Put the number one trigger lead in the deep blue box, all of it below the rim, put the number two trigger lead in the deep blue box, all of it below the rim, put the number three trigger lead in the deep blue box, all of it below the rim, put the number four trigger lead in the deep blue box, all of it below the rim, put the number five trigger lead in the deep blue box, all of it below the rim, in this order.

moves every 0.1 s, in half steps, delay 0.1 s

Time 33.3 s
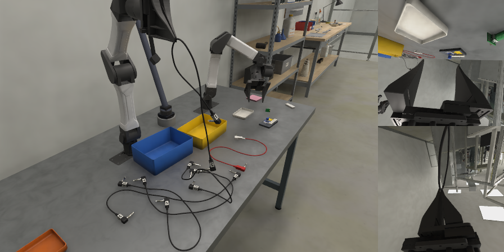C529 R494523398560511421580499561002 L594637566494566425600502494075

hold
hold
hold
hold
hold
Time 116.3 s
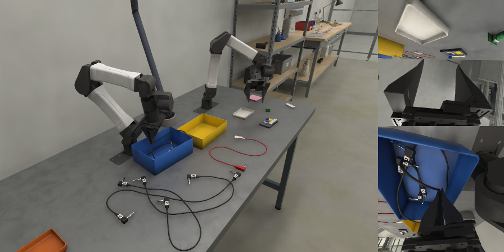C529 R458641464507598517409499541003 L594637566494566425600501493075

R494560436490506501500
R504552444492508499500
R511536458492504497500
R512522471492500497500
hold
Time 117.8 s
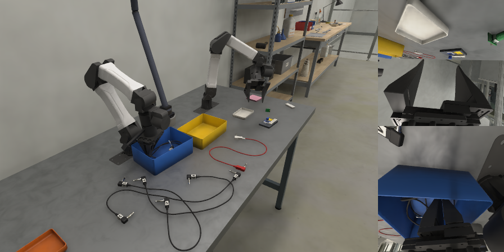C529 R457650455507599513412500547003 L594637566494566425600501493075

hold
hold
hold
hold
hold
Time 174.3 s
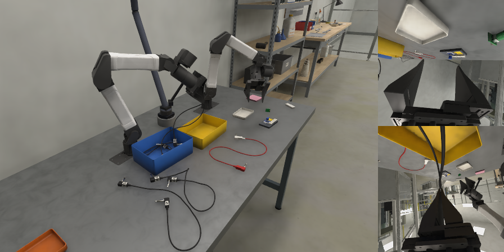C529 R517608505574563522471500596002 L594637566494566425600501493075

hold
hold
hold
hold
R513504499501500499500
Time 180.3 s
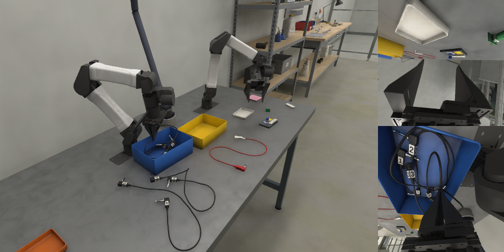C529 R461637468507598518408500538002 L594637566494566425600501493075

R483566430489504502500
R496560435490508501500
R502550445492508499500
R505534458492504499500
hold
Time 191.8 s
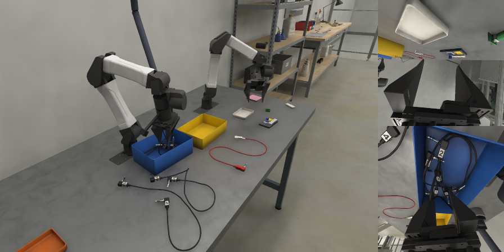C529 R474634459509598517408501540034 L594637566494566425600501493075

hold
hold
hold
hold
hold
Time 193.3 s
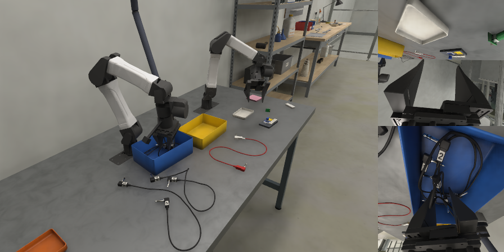C529 R474644460505598519407498538034 L594637566494566425600501493075

R522534504
hold
hold
R507508505501502499497
hold
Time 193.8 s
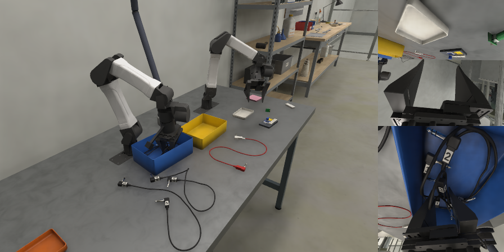C529 R477648460509598518408501538034 L594637566494566425600501493075

R500508506503500500497
hold
R498508504503500500497
hold
R497508505503500500497
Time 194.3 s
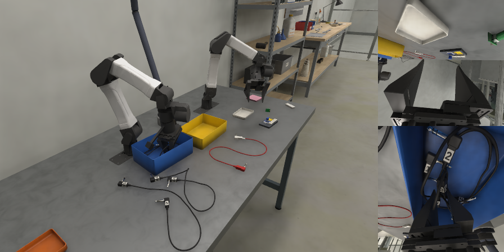C529 R477649460509598518408501538025 L594637566494566425600501493075

hold
R500508506503500500497
hold
R501506504503500500497
hold
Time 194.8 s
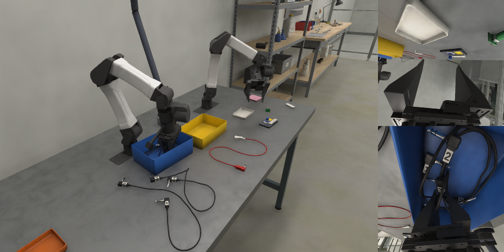C529 R477649460508598518408501538016 L594637566494566425600501493075

R501506504503500500497
hold
R501506504503500500497
hold
R501506504503500500497
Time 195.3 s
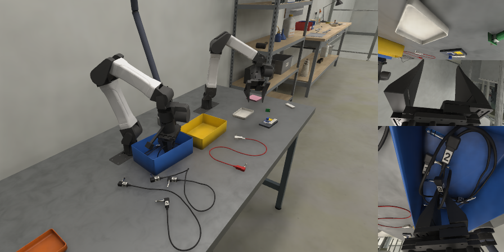C529 R477649460508598518408501538013 L594637566494566425600501493075

hold
hold
hold
R494496500503508500500
R486488493503518500500
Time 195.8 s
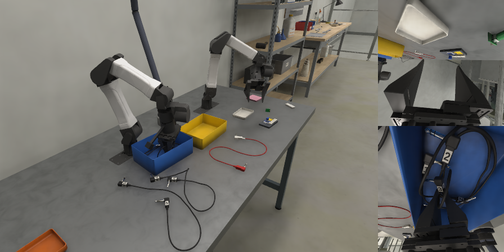C529 R477649460508598518408501538013 L594637566494566425600501493075

R476480481501540501500
R462474469500562503500
R456480462496578504500
R456490459494584508500
R462502466492576509500
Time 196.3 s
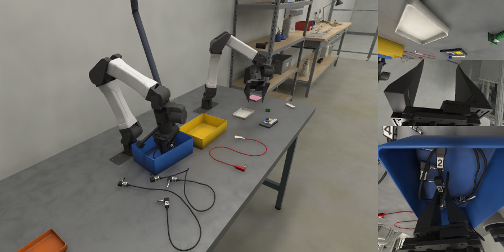C529 R472647456512598515421501561013 L594637566494566425600501493075

R469512474491564511500
R478512482491546508497
hold
R486510491
R488508492497512505500
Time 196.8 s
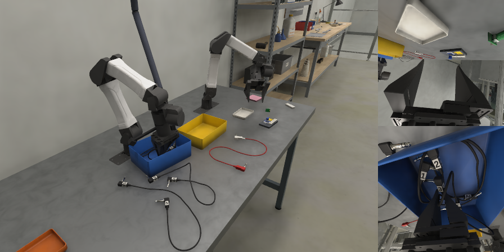C529 R470647453514599509442501581012 L594637566494566425600501493075

hold
hold
hold
hold
hold
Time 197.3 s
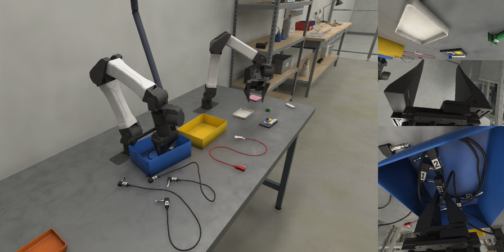C529 R470647453514599509443501582012 L594637566494566425600501493075

hold
hold
hold
hold
hold
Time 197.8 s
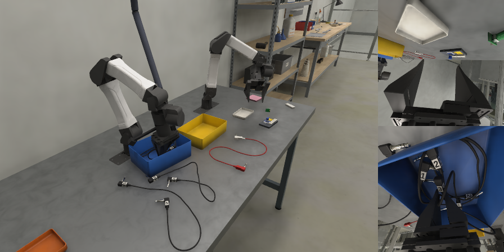C529 R470647453514599509443501582012 L594637566494566425600501493075

hold
hold
hold
hold
hold
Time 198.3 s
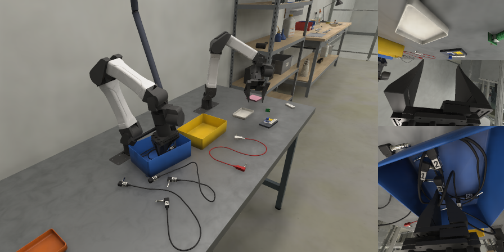C529 R470647453514599509443501582012 L594637566494566425600501493075

hold
hold
hold
hold
hold
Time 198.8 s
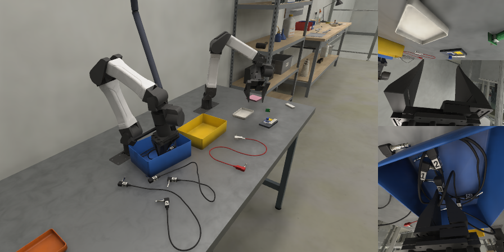C529 R470647453514599509443501582012 L594637566494566425600501493075

hold
hold
hold
hold
hold
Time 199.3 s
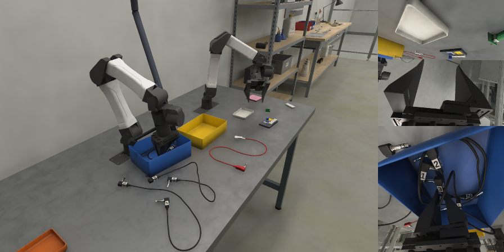C529 R470647453514599509443501582012 L594637566494566425600501493075

hold
hold
hold
hold
hold
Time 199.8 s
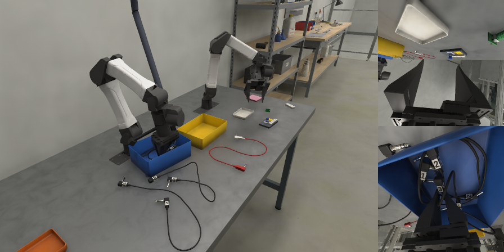C529 R470647453514599509443501582012 L594637566494566425600501493075

hold
hold
hold
hold
hold
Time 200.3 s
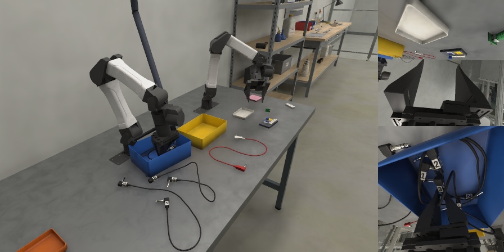C529 R470647453514599509443501582012 L594637566494566425600501493075

hold
hold
hold
hold
R487492498497504505500
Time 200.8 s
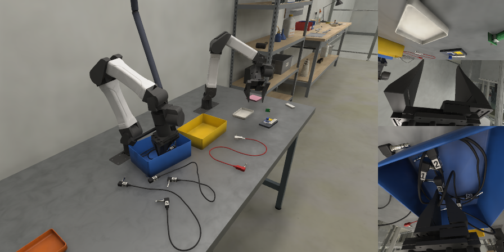C529 R470647453514599509443501582012 L594637566494566425600501493075

R487478501497502505500
R477462499497498505500
R468450491497496505500
R455460476
R443484465
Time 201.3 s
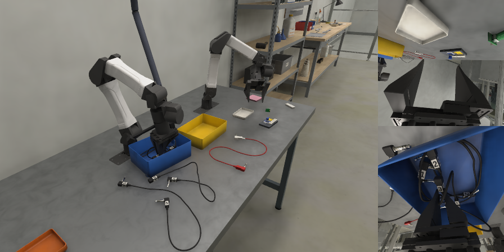C529 R467643452514599509443501582012 L594637566494566425600501493075

R448512468
R463528482
R475532496500492506500
hold
hold
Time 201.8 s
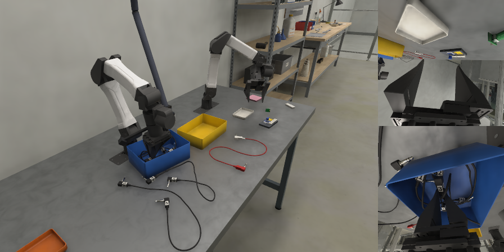C529 R461645449511599509443499582012 L594637566494566425600501493075

hold
hold
hold
hold
hold
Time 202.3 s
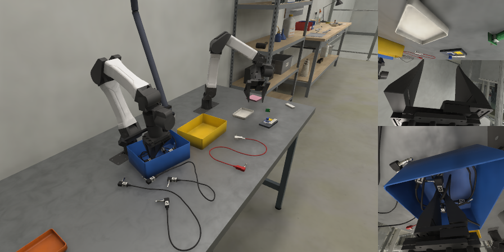C529 R461646449512599509443499582012 L594637566494566425600501493075

hold
hold
hold
hold
hold
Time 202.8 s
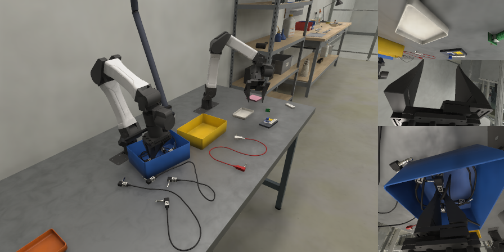C529 R461646449512599509443499582012 L594637566494566425600501493075

hold
hold
hold
hold
hold
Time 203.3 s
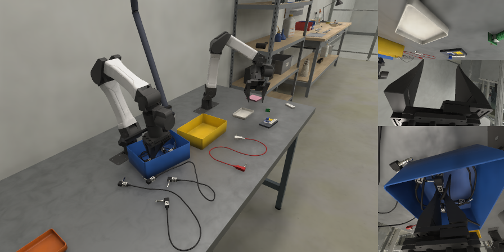C529 R461646449512599509443499582012 L594637566494566425600501493075

hold
hold
hold
hold
hold
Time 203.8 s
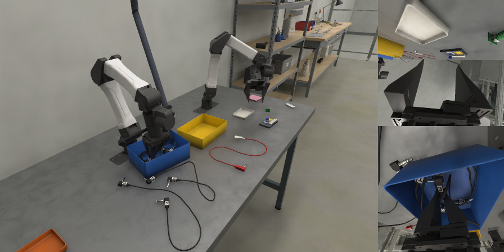C529 R461646449512599509443499582012 L594637566494566425600501493075

hold
hold
hold
hold
hold
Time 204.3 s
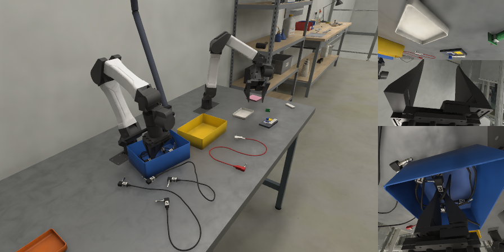C529 R461646449512599509443499582012 L594637566494566425600501493075

hold
hold
hold
hold
hold
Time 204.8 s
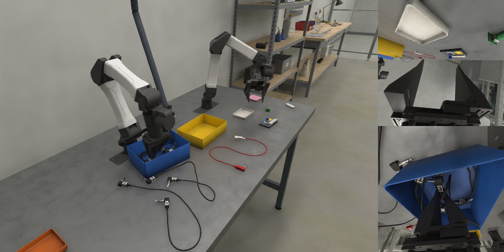C529 R461646449512599509443499582012 L594637566494566425600501493075

hold
hold
hold
hold
hold
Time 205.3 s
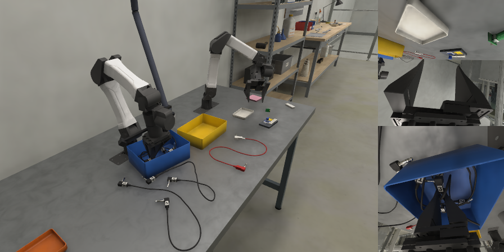C529 R461646449512599509443499582012 L594637566494566425600501493075

hold
hold
hold
hold
R498504494497498500516
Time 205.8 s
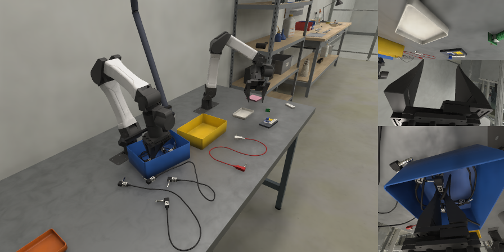C529 R461646449512599509443499582012 L594637566494566425600501493075

hold
hold
hold
R497500497497496500507
R494490502497486500500
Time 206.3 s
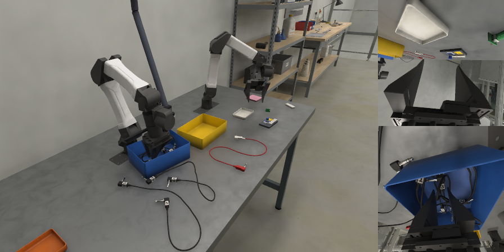C529 R461646448512599509442500582035 L594637566494566425600501493075

R490478509499468499517
R483462523500444497500
R480446531503426497517
R484428536504416499500
R494412532500422494506
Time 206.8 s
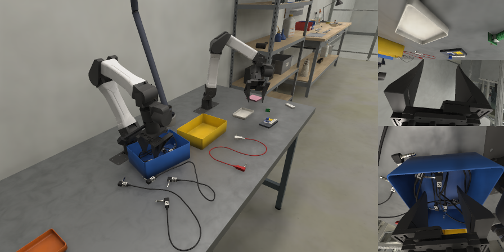C529 R459640451511599510423502564069 L594637566494566425600501493075

R511396522487442482500
R521392511479466470500
R521406506479486470500
R515430502484498476500
R505462503
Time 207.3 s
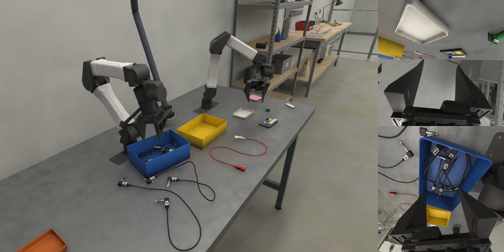C529 R463624452524597503412520544075 L594637566494566425600501493075

R499482501499504496500
hold
hold
hold
hold
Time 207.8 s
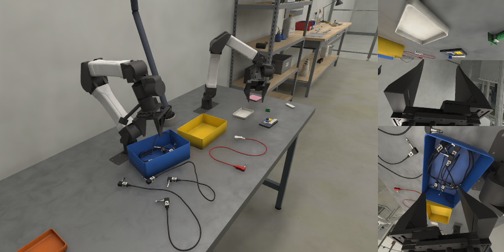C529 R464621452527596502413523544075 L594637566494566425600501493075

hold
hold
hold
hold
hold
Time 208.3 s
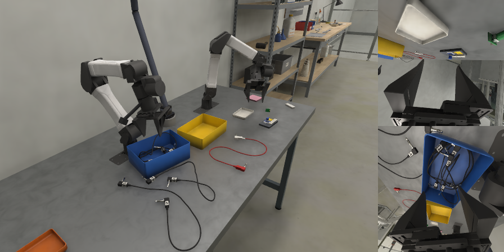C529 R464621452527596502413523544075 L594637566494566425600501493075

hold
hold
hold
hold
hold
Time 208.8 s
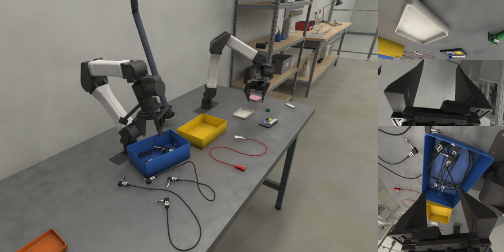C529 R464621452527596502413523544075 L594637566494566425600501493075

hold
hold
hold
hold
hold
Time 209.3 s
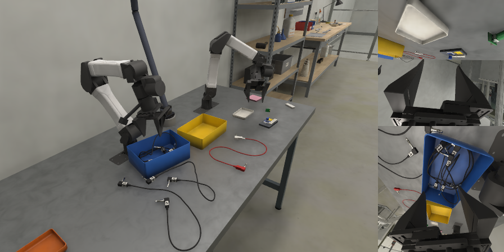C529 R464621452527596502413523544075 L594637566494566425600501493075

hold
hold
hold
hold
hold
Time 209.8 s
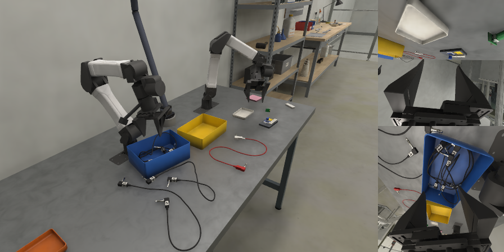C529 R464621452527596502413523544075 L594637566494566425600501493075

hold
hold
hold
hold
hold
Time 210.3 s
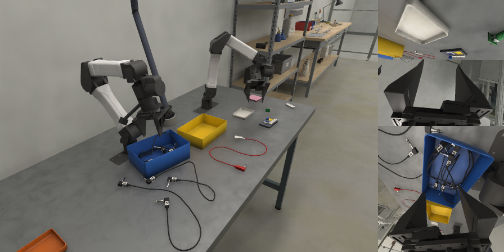C529 R464621452527596502413523544075 L594637566494566425600501493075

hold
hold
hold
hold
hold
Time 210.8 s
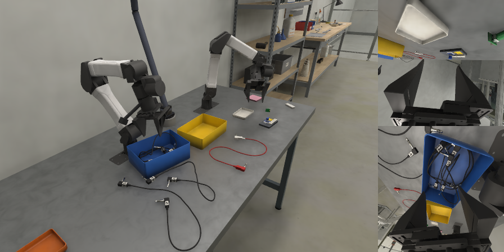C529 R464621452527596502413523544075 L594637566494566425600501493075

hold
hold
hold
hold
hold
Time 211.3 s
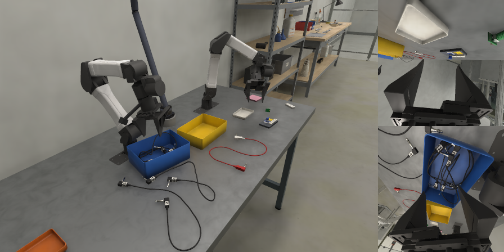C529 R464621452527596502413523544075 L594637566494566425600501493075

hold
hold
R500494503501512501497
R502494506504526502491
R505494509510550505500
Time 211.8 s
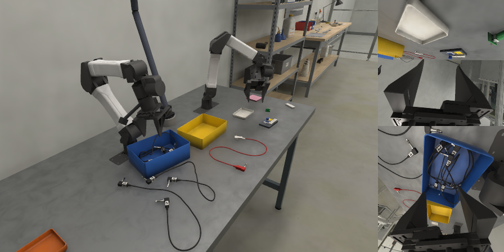C529 R464622453526597502414522546066 L594637566494566425600501493075

R509494510512576505494
R512494511517600507500
R515496511517618507494
R515496511515628505500
R515498511515634505495
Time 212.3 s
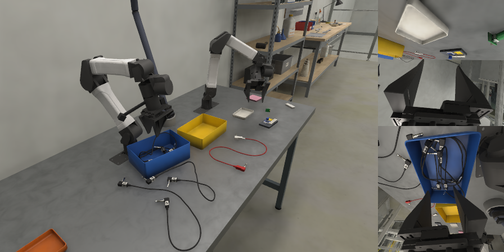C529 R464622456520598502437512577054 L594637566494566425600501493075

R513500512514638504500
R513500515514638501496
R512500516511638501500
R510500515510638499496
R512502513508638501500
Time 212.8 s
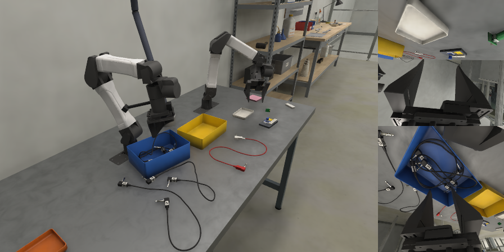C529 R465623459514599498513500599041 L594637566494566425600501493075

R512504513508638501496
R509508513507636502500
R506512516505636503496
R500518518504636504500
R493524522502636506496
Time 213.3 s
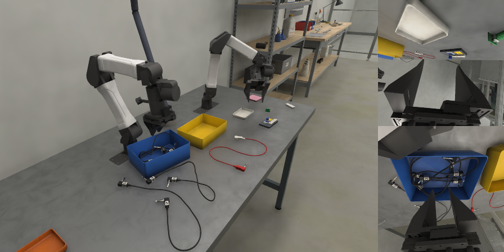C529 R466624462510599494576497565033 L594637566494566425600501493075

R487526522500634506500
R486524520497628505500
R488520516497610505500
R489518512497588505500
R493512507498560504500
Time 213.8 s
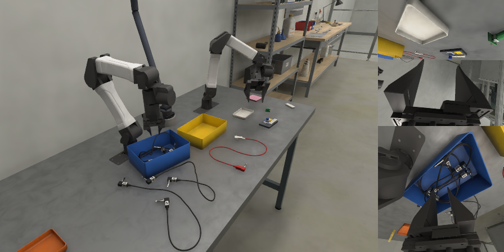C529 R465628465503599490600498510029 L594637566494566425600501493075

R494508505498538504500
hold
hold
hold
hold
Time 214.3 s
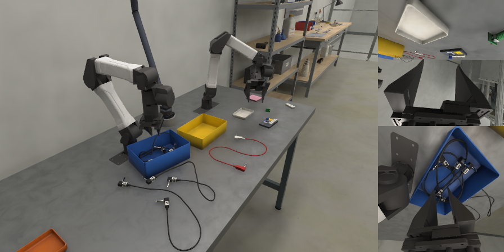C529 R465629466501599490599498490029 L594637566494566425600501493075

hold
hold
hold
hold
hold
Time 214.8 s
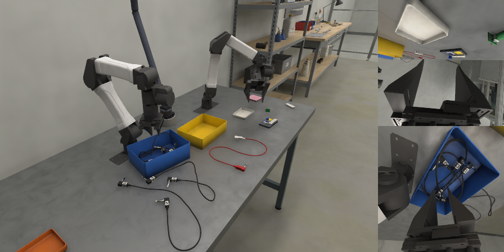C529 R465629466501599490599498489029 L594637566494566425600501493075

hold
hold
hold
hold
hold
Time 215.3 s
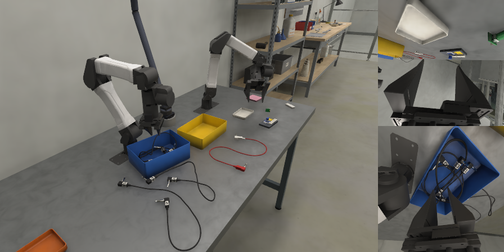C529 R465629466501599490599498489029 L594637566494566425600501493075

hold
hold
hold
hold
hold
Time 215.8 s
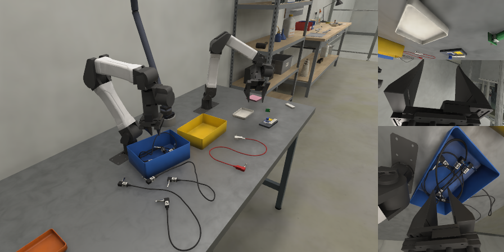C529 R465629466501599490599498489029 L594637566494566425600501493075

hold
hold
hold
hold
hold
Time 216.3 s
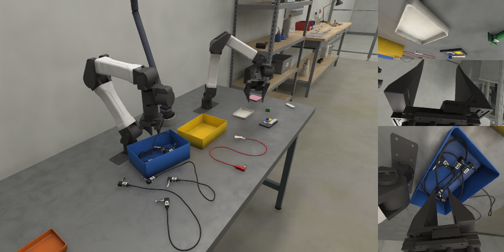C529 R465629466501599490599498489029 L594637566494566425600501493075

hold
hold
hold
hold
hold
